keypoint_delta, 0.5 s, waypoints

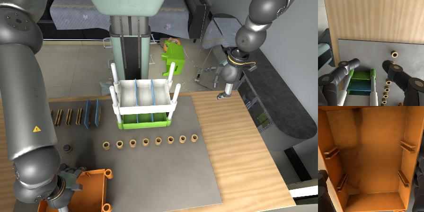R -235 642 61, 0 100 1, -13 -1 99, 126, tips 0 -83 140, 23 79 144, 0 81 143, -23 79 144. L 279 472 414, 0 100 0, 11 0 -99, 38, tips 0 29 145, 23 -103 129, 0 -27 147, -23 -102 129. Base. Camera 1458, 7 82 56, 100 -9 0

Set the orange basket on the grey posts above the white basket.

R500504500499499508502501490t500524509i500485506m500487505r500486505 L500500500499500505500500496t500500500i500501500m500500500r500500500 B500500500
